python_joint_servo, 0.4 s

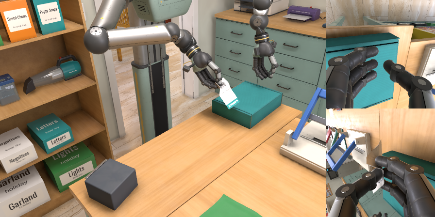R joints 52 54 -74 128 -40 -66 -65, 556 -163 180, 77 7 -64, -64 -6 -77, 0, tips 0 -5 144, 23 1 145, 0 8 147, -23 3 145. L joints 90 28 -104 95 -66 -18 -27, 608 109 138, 33 -4 -94, 94 -5 33, 8, tips 0 14 145, 23 -13 146, 0 -12 146, -23 -12 146. Torso joints 882. Base. Camera 1220 -960 706, -67 52 -52, 64 76 -7
right.servo_j([0.902, 0.943, -1.286, 2.235, -0.700, -1.153, -1.127])
right.gripper.move(0.000)
right.move_thumb(0.000, -0.005, 0.144)
right.move_index(0.023, 0.001, 0.145)
right.move_middle(0.000, 0.008, 0.147)
right.move_ring(-0.023, 0.003, 0.145)
left.servo_j([1.565, 0.485, -1.822, 1.661, -1.145, -0.322, -0.480])
left.gripper.move(0.008)
left.move_thumb(0.000, 0.014, 0.145)
left.move_index(0.023, -0.013, 0.146)
left.move_middle(0.000, -0.012, 0.146)
left.move_ring(-0.023, -0.012, 0.146)
torso.move(0.882)
base.move(0.000, 0.000, 0.000)

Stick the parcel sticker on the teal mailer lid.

right.servo_j([0.822, 0.620, -1.147, 2.104, -1.074, -1.338, -0.892])
right.move_thumb(0.000, -0.001, 0.143)
right.move_index(0.023, 0.002, 0.145)
right.move_middle(0.000, -0.001, 0.143)
left.servo_j([1.607, 0.383, -1.858, 1.498, -1.181, -0.170, -0.464])
left.move_index(0.023, -0.012, 0.146)
left.move_ring(-0.023, -0.012, 0.147)
torso.move(0.881)
